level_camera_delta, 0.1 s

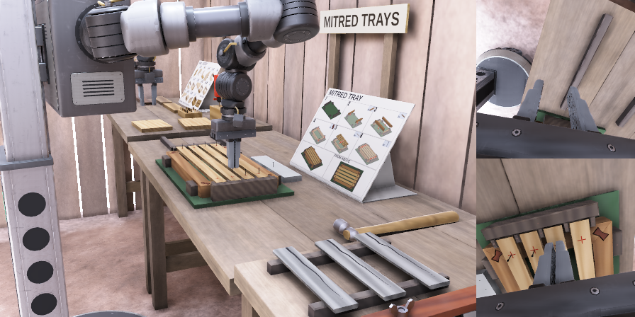R -12 335 1197, 0 100 -1, -93 0 -37, 3. L -340 246 1734, 0 100 0, 88 0 48, 35. Base. Camera 434, 0 26 97, 100 0 0

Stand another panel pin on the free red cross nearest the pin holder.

R499503502501500499497 L500500500 B500500500
